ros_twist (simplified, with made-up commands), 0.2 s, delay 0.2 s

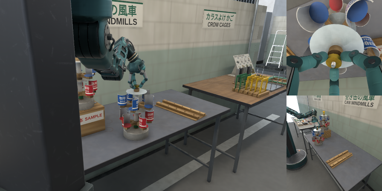R 675 158 315, 22 8 -97, -30 95 1, 28, tips 0 -22 152, 19 11 152, -19 11 152. Base. Camera -356 -364 643, 86 40 -32, 43 -90 2

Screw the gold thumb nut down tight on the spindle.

twist: {linear: {x: -0.001, y: -0.004, z: 0.001}, angular: {x: 0.06, y: -0.01, z: 1.99}}
gripper: {position: 0.034}
thumb: {thumb_x: 0.000, thumb_y: -0.004, thumb_z: -0.006}
index: {index_x: -0.001, index_y: 0.002, index_z: -0.005}
middle: {middle_x: 0.000, middle_y: 0.000, middle_z: 0.000}
cmd_vel: {linear: {x: 0.000, y: 0.000}, angular: {z: 0.00}}
